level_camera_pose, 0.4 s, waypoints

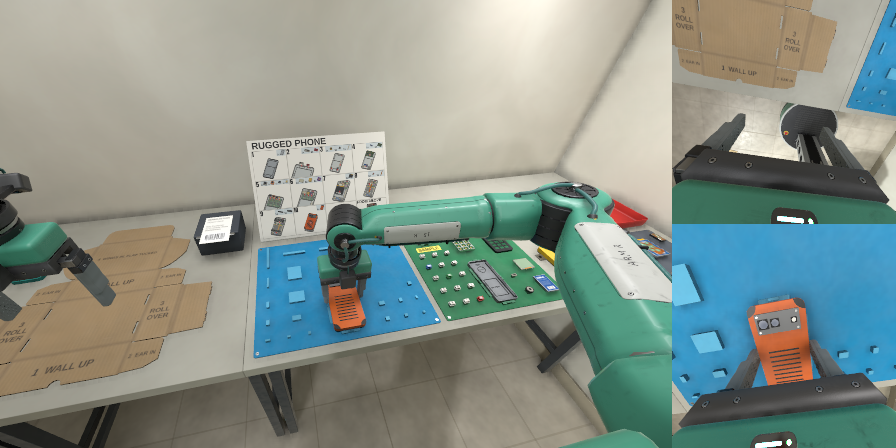R 18 530 392, 0 100 0, 98 0 19, 73. L -389 319 221, 0 100 0, 98 0 19, 110. Base. Camera 555, 0 62 78, 100 0 0
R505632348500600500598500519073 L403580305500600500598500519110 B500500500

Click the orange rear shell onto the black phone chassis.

R504633348500600500598500519067
